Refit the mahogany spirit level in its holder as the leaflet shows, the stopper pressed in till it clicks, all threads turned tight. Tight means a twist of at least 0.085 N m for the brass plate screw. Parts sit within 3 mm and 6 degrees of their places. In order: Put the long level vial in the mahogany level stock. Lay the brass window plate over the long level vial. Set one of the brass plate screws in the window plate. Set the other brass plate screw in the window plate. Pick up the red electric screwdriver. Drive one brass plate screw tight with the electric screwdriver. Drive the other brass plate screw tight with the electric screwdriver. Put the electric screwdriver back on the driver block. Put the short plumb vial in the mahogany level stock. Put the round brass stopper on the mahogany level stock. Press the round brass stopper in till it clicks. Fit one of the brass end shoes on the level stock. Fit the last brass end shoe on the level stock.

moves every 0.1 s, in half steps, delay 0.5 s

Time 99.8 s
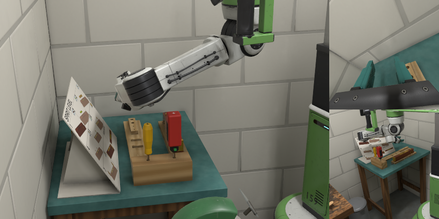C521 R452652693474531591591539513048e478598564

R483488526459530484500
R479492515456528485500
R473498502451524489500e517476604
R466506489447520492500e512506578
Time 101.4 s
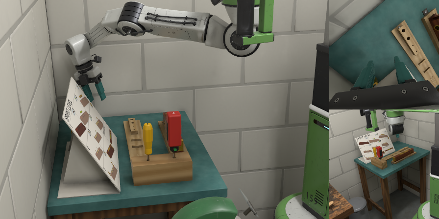C521 R424657692525597500592476470048e471568642

R485516483499490508500
R496506494500496504500
hold
R500502500
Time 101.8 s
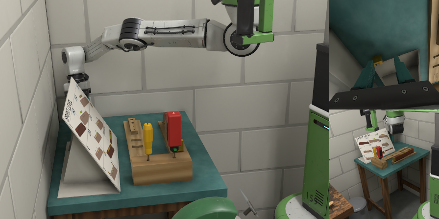C521 R409667677507598480600493501048e470580641

hold
hold
R502514501
R500530500
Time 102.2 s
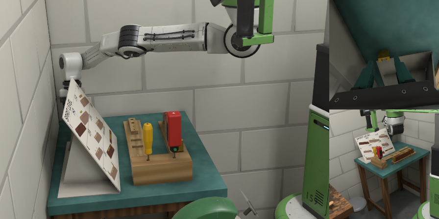C521 R405671673503598479599500512048e469583638

R500540500e516538526
R500540500
R501534503
R500524500
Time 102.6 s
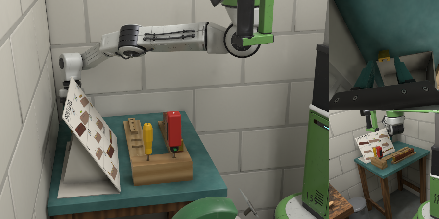C521 R405671673502598479599500512048e469584638

R500508500
hold
R500500500
R500500500500500500476
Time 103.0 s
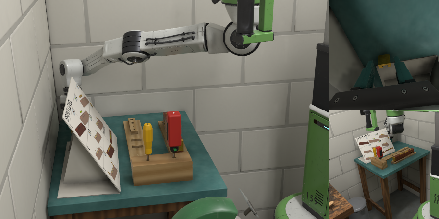C521 R405678673503598479599500511048e472591642

R500500500
hold
hold
hold
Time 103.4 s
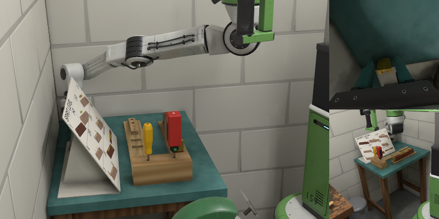C521 R405682673503598479599500511048e474594645

hold
hold
hold
R502484501
